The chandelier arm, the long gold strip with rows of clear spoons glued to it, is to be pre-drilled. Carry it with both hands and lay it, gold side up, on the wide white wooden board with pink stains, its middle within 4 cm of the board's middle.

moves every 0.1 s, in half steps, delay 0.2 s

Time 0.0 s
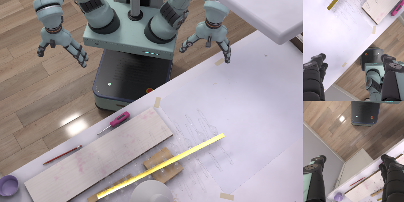C560 R422812475500600500598500481152t500408677i515590678m485590678e423790550 L565803475500600500402500519152t500592677i515409678m485409678e555777553

hold
R503502495t500504500i500497500m500497500 L497502494t500496500i500504500m500504500
R510506488496498499500t500507500i500493500m500493500 L494506487496502501500t500493500i500507500m500507500
R519512479493496497500t500510500i500490500m500490500 L490512475494504503500t500490500i500510500m500510500
R524512472491494495500t500510500i500490500m500490500 L486516468492506503500t500490500i500510500m500510500
R532516460489494494500t500509500i500490500m500490500 L480520455490508504500t500491500i500511500m500511500
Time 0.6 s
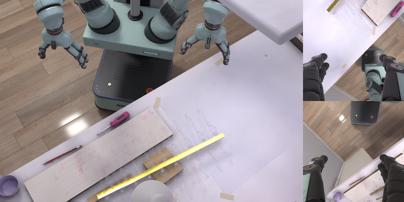C560 R423813473501600498598499482149t500414677i515585679m485585679e423790550 L564804473499600498402500520149t500587677i515415678m485415678e555777552

R536520451486492492500t500507499i500490499m500490499 L477524447489508506500t500493500i500511500m500511500
R540520450485492493500t500506499i500490499m500490499 L476524443487508506500t500494500i500511500m500511500
R542518448485492493500t500506500i500490500m500490500 L476524441487510504500t500494500i500511500m500511500
R544518448485492493500t500507500i500490500m500490500 L475524439487510504500t500493500i500511500m500511500
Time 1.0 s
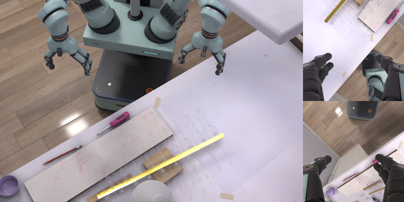C560 R430817464505599490599493488124t500425677i515571678m485571678e423791548 L559809463496600492403498526124t500575677i515429678m485429678e554778549

R542520446483492493500t500508500i500489500m500489500 L475524439485508505500t500493500i500511500m500511500
R542520446483492493500t500508500i500488500m500488500 L476524441485508505500t500492500i500511500m500511500
R542518448485492494500t500508500i500495500m500495500 L474522442487508504500t500492500i500511500m500511500
R542518448485492494500t500508500i500495500m500495500 L475524439487508504500t500491500i500511500m500511500
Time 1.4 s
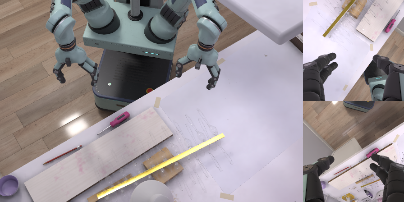C560 R440821453511597480599488495103t500433677i515559678m485559678e423793546 L554814450492598484405498532103t500567677i515442678m485442678e552780544

R543520446485492494500t500509500 L475524439487508504500t500491500i500512500m500512500
R542516448483494495500t500499500 L476524441486508502500t500491500i500512500m500512500
R542518446483494495500t500506500i500491500m500491500 L475524439486508502500t500491500i500512500m500512500
R542518446483492495500t500499500i500499500m500499500 L475524439486508502500t500491500i500512500m500512500
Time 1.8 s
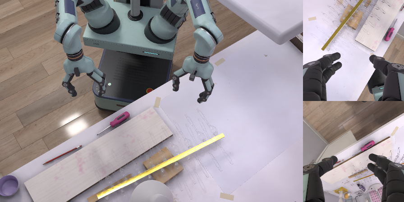C560 R449825441516594471599484502088t500443677i515553678m485553678e425796542 L548819437488596476408498538079t500557677i515455678m485455678e551783538

R542520448483492495500t500504500 L476522441484508503500t500490500i500512500m500512500
R542520448483494495500t500502500 L474524442484508503500t500489500i500506500m500506500
R540520449483494495500 L476524441487508504500t500489500i500505500m500505500
R542520446483492495500 L476526441487508504500t500489500
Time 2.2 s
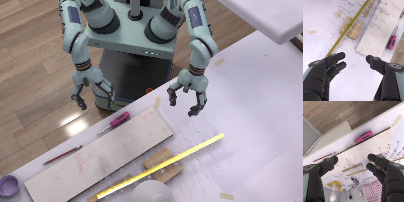C560 R459830430521590461598481509084t500444677i515551678m485551678e427800538 L543825424485593467410500544054t500546677i515469678m485469678e549787532

R540520447483492497500 L476526441484508503500t500489500
R540522449483494497500 L474526444484508503500t500496499i500504499m500504499
R540524449481494495500 L476526441484508503500t500491497i500507498m500507498
R542524448481492495500 L476528441484510501500t500498500i500500499m500500499
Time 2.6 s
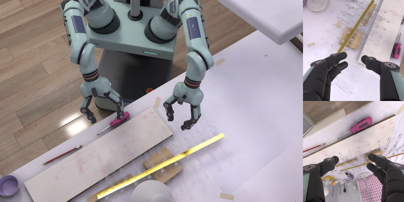C560 R468834418526584453597480516083t500446677i515552678m485552678e430805533 L537830411480589460413503549038t500532677i515472678m485472678e547791526

R540524449481492495500 L476528441482510501500t500498500i500497500m500497500
R540526449479492495500 L476530443482508501500t500501501i500496501m500496501
R540530450477492498500 L476532443482508501500
R539530453477492498500 L474532446480510501500
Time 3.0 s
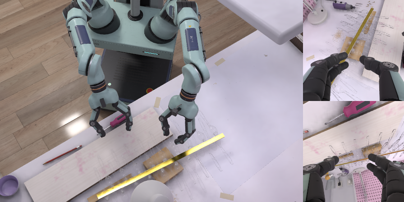C560 R477839407531576444595479524083t500446677i515552678m485552678e432810529 L532837399476584451416508554033t500529676i515474677m485474677e546796520

R537532453475494496500 L476534445480510501500
R532530460477494496500 L482532452480508501500
R525528469479494497500 L483530460482508501500
R518522477486496498500 L489526471486506500500
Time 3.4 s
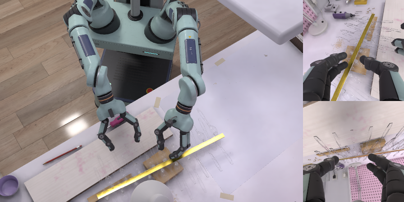C560 R485846397536566434593482532083t500446677i515552678m485552678e432814526 L527844387472577443420514558034t500529676i515472678m485472678e546801515

R513518482491498497500 L492522479490504500500
R508516486496498499500 L491514485
R505512491 L496510490
R503506495 L497506494
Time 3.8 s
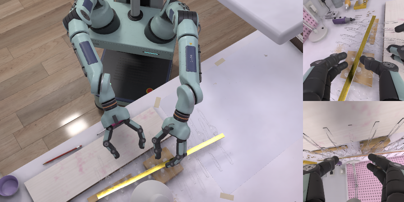C560 R489850392539559429592484536083t500446677i515552678m485552678e432817524 L524849381470572437422520560034t500529676i515472678m485472678e547803513

L500502498
hold
hold
R500508500 L500506500
R500516502 L500516502
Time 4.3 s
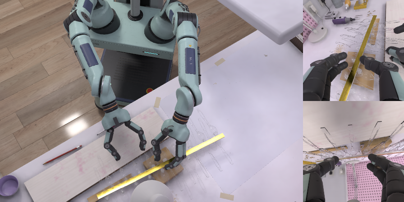C560 R490851391539559429591484537083t500446677i515552678m485552678e432819523 L524850379470572437422520560034t500529676i515472678m485472678e547805512

R500524502 L500524502
R500526500498500502500 L498526502
R500526500 L498524500
R500522502 L500522500
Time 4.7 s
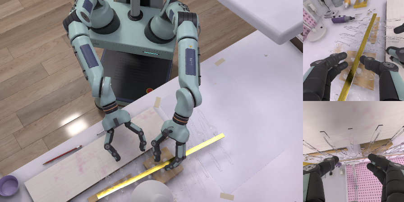C560 R490855391539559429592484537083t500446677i515552678m485552678e431819523 L524853380470572437422520560034t500529676i515472678m485472678e547804512

R498516500 L500518500
R500512500 L500514500
R500510500 L500510500
R500506500 L500506502
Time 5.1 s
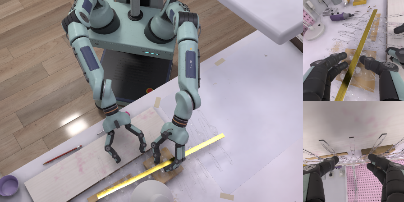C560 R490859391538559429592485537083t500446677i515552678m485552678e430819523 L524858380470571437422520560034t500529676i515472678m485472678e548804512

hold
hold
hold
Rt500503500i500496500m500496500 Lt500497500i500503500m500503500
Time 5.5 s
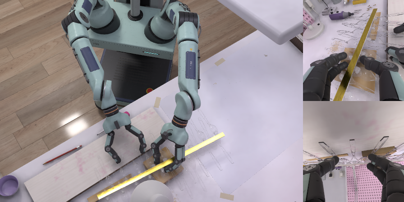C560 R490861391538559429592485537083t500447677i515552678m485552678e430819523 L524859380470571437422520560034t500529676i515472678m485472678e548804512

R500502500t500505500i500495500m500495500 Lt500495500i500505500m500505500
Ri500495500m500495500
Rt500505500i500495500m500495500 Lt500495500i500505500m500505500
Rt500505500i500495500m500496500 Lt500501500i500505500m500505500
Rt500501500i500499500m500499500 Lt500498499i500501499m500502499
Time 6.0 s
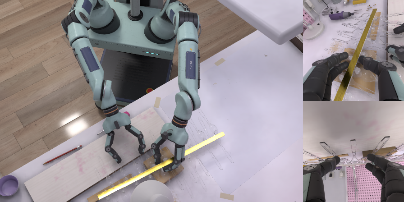C560 R490861391538559429592485537075t500450677i515547678m485547678e430819523 L524859380470571437422520560027t500525677i515477678m485476678e548804512

Rt500503500i500497500m500498500 Lt500495498i500502499m500504498
Rt500508499i500494499m500493499 Lt500490497i500504498m500506498
Rt500511498i500492499m500491499 Lm500506498
Rt500509499m500493499 Lt500492498i500504499m500507498
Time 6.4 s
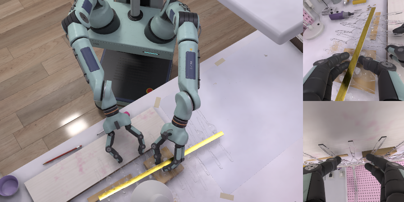C560 R490861391538559429592485537068t500454677i515545678m485544678e430819523 L524859380470571437422520560022t500524676i515480677m485478677e548804512

Rt500507499i500492499m500496500 Li500503500m500508498
Rt500504500i500493500m500500501 Lt500493498
R500496502t500502500i500494500m500502501 L500498498t500493498i500502500m500509498
Rt500501500i500495500 Lt500492498
R500496500t500501500m500502500 L500496500
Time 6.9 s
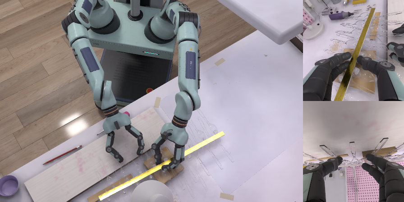C560 R490861391538559429592485537061t500457676i515544678m485536677e430820523 L524859380469572437423520560017t500521676i515485676m485478678e548804512

R498496500t500501500i500496500m500502500 L500496500
Rm500502500 L500496500i500502500m500510497
R498496502t500501500 L500496500i500501500
R500494500i500497499 L500494500t500494498
